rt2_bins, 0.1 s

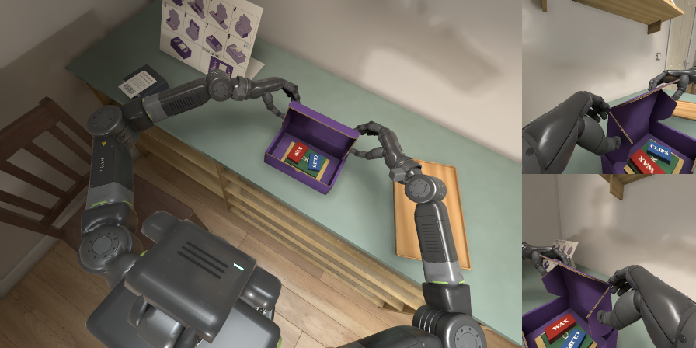R 647 -110 988, 8 73 -68, 84 32 44, 42, tips 15 18 125, 21 75 125, 4 76 126, -12 76 122, -27 78 110. L 643 114 984, 11 -72 -69, -86 27 -43, 43, tips 15 -18 125, 21 -76 125, 4 -76 125, -13 -76 122, -27 -78 109. Base. Camera 158 -49 1602, 37 17 -91, 53 -85 5

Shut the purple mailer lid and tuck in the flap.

0 126 128 127 128 128 128 143 128 128 128 128 128 128 128 128 128 128 128 128 128 128 128 125 128 128 128 128 128 143 128 128 128 128 128 128 128 128 128 128 128 128 128 128 128 128 128 128
